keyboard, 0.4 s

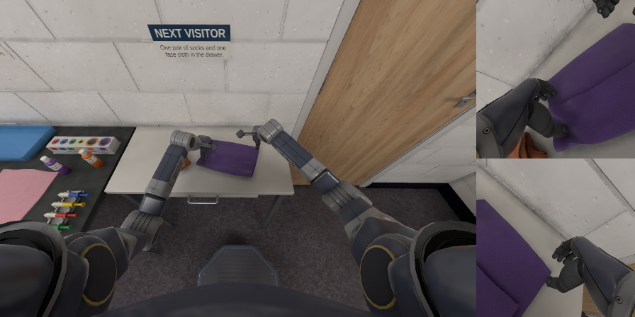R 88 603 509, -1 100 4, -6 -4 100, 40, tips 15 19 125, 21 74 125, 4 75 125, -12 75 122, -28 76 110. L -152 641 477, 0 100 -3, -23 -3 -97, 71, tips 15 -5 124, 21 -90 125, 4 -91 125, -13 -91 122, -28 -93 108. Base. Head 0 55. Camera 1459, 0 82 57, 100 0 0

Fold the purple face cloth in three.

L> a3 r1 s20 q5 z2 thumb 0 1 0
